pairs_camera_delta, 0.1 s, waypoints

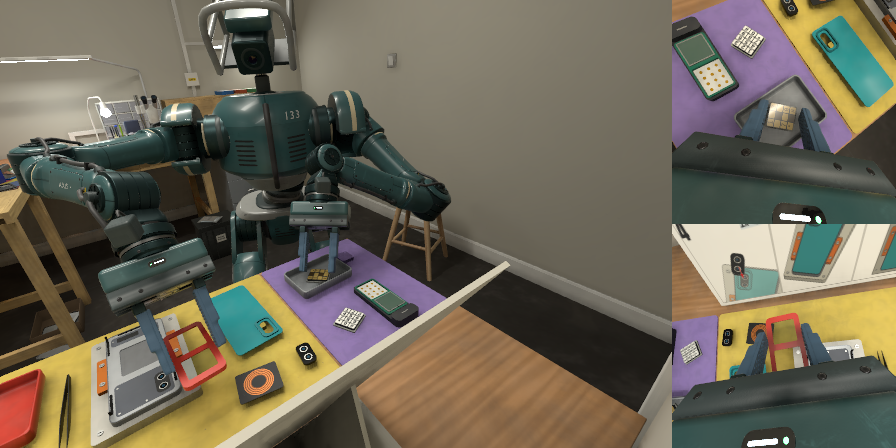R -166 146 369, 47 87 -15, -77 32 -56, 47. L -35 79 598, -5 98 -20, -98 -2 17, 44. Base. Camera 360, -6 -90 -44

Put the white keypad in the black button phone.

R: position x=+0 y=+0 z=+0 grip=-11 | L: position x=+6 y=-7 z=-21 rotation rx=-0.5 ry=-8.3 rz=-4.0 grip=+6 | base forward=+0 left=+0 turn_left=+0.0
